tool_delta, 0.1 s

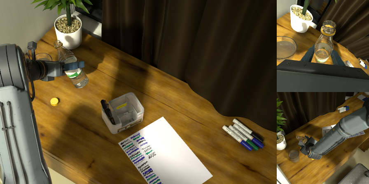R -169 1242 971, 59 55 60, 81 -43 -39, 61. Camera 1362, 5 82 56, 100 -6 0

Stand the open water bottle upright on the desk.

R502498502511500513484
